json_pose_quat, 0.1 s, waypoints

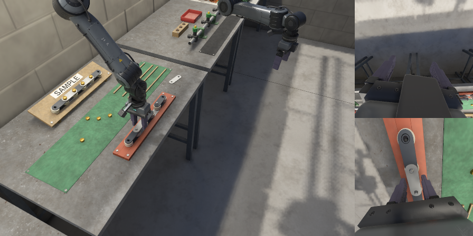R 210 -483 905, 0 -1 -100, -96 -27 1, 39. L 526 185 1041, 0 0 -100, 0 -100 0, 94. Base. Camera 831 -975 1726, -45 54 -71, 76 65 2
{"right": {"position": [0.210, -0.483, 0.905], "rotation": [0.005, 0.798, -0.603, 0.001], "gripper": 0.039}, "left": {"position": [0.526, 0.185, 1.041], "rotation": [0.000, 1.000, 0.000, 0.000], "gripper": 0.094}, "base": [0.000, 0.000, 0.000]}

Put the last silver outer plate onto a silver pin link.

{"right": {"position": [0.208, -0.479, 0.919]}}
